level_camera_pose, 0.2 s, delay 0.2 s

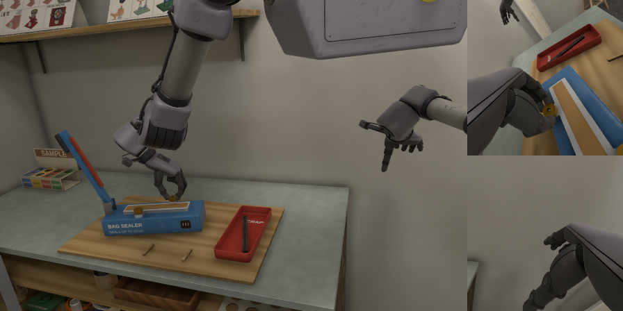R 435 397 962, 2 94 34, 68 -26 69, 96, tips 15 -12 123, 26 105 124, 5 106 125, -16 106 122, -40 102 103. L -236 471 979, 0 100 1, -100 0 2, 17, tips 15 -31 124, 22 -66 126, 5 -60 125, -12 -43 56, -28 -40 50. Base. Camera 570, -3 34 94, 100 9 0
R609599491502594534568474569096t500500500i500500500m500500500r500500500l500500500 L441618495500600501400500502017t500500500i500500500m500500500r500500500l500500500 B500500500

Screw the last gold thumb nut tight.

R609599490 L441618494501600500401501516000t501473489i498520493m500509496r500501501
